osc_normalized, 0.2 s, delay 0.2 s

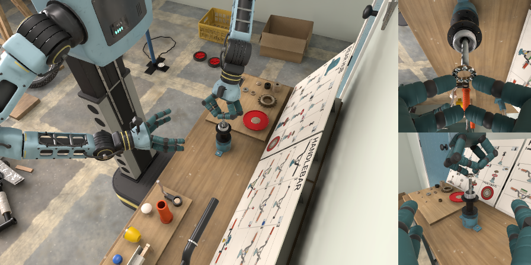R 320 -134 173, 63 76 -17, 77 -64 -1, 112, tips 19 -66 131, 19 66 131, -19 66 131, -19 -66 131. L 436 -39 185, -6 -43 -90, 99 -14 0, 15, tips 19 15 110, 19 -16 110, -19 -8 105, -19 8 106. Base. Camera 706 -572 905, -33 51 -80, 88 48 -7

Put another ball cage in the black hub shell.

[0.000, 0.000, 0.000, 0.000, 0.000, 0.000, -1.00, 0.000, 0.000, 0.000, 0.000, 0.000, 0.000, 0.000, 0.000, 0.000, 0.000, 0.000, 0.000, -0.003, -0.001, -0.081, 0.000, 0.000, 0.000, 1.00, 0.000, 0.000, 0.000, 0.000, 0.000, 0.000, 0.000, 0.000, 0.000, 0.000, 0.000, 0.000, 0.000, 0.000, 0.000]
